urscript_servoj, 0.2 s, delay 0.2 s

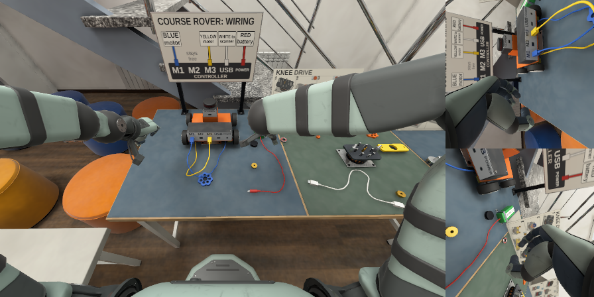R joints 155 1 34 113 53 -9 -9, 506 -179 173, 0 -48 -88, 100 -1 1, 11, tips 14 23 91, 14 56 92, 5 36 62, -9 34 55. L joints 169 3 -6 126 -2 3 -49, 501 262 176, 27 42 -87, -85 53 0, 13, tips 14 -21 90, 14 -58 91, 5 -37 62, -9 -34 55. Torso joints 676. Base. Head 0 49. Camera 132 1 546, 66 0 -75, 0 -100 0
servoj([2.7067, 0.0139, 0.5912, 1.9717, 0.9325, -0.1530, -0.1494]) # right
rq_move(221) # right
set_thumb([0.014, 0.023, 0.091]) # right
set_index([0.014, 0.056, 0.092]) # right
set_middle([0.005, 0.036, 0.062]) # right
set_ring([-0.009, 0.034, 0.055]) # right
servoj([2.9510, 0.0567, -0.1037, 2.1986, -0.0395, 0.0606, -0.8561]) # left
rq_move(214) # left
set_thumb([0.014, -0.021, 0.090]) # left
set_index([0.014, -0.058, 0.091]) # left
set_middle([0.005, -0.037, 0.062]) # left
set_ring([-0.009, -0.034, 0.055]) # left
set_torso([0.676])
set_base([0.000, 0.000, 0.0000])
set_head([-0.0003, 0.8501])

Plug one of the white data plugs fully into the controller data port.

servoj([2.7076, 0.0149, 0.5913, 1.9733, 0.9325, -0.1523, -0.1488]) # right
set_index([0.014, 0.057, 0.091]) # right
set_ring([-0.009, 0.034, 0.056]) # right
servoj([2.9471, 0.0188, -0.0903, 2.1878, 0.0124, 0.0408, -0.7385]) # left
rq_move(213) # left
set_thumb([0.015, -0.021, 0.090]) # left
set_ring([-0.009, -0.034, 0.054]) # left
set_base([0.000, 0.000, -0.0001])
